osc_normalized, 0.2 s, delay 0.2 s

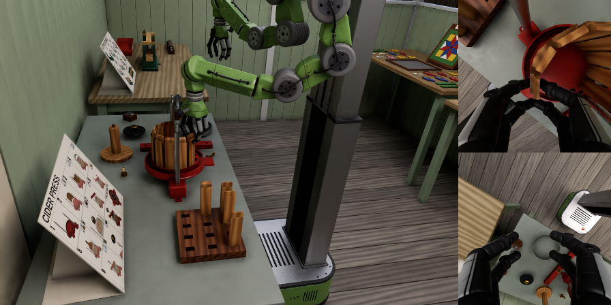R 258 -531 332, 0 0 -100, -53 85 0, 50, tips 18 -33 147, 18 33 147, -18 33 146, -18 -32 146. L 451 73 184, 0 0 -100, 70 -71 0, 8, tips 19 11 146, 18 -13 146, -18 -5 145, -18 5 145. Base. Camera 591 1223 765, -20 -85 -48, -98 20 6

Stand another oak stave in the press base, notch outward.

[0.000, 0.000, 0.000, 0.000, 0.000, 0.000, 0.20, 0.000, 0.000, 0.000, 0.000, 0.000, 0.000, 0.000, 0.000, 0.000, 0.000, 0.000, 0.000, -0.003, -0.004, 0.006, 0.000, 0.000, 0.000, 0.84, 0.000, 0.090, 0.037, 0.000, -0.124, 0.056, 0.000, -0.109, 0.056, 0.000, 0.109, 0.056, 0.000, 0.000, 0.000]
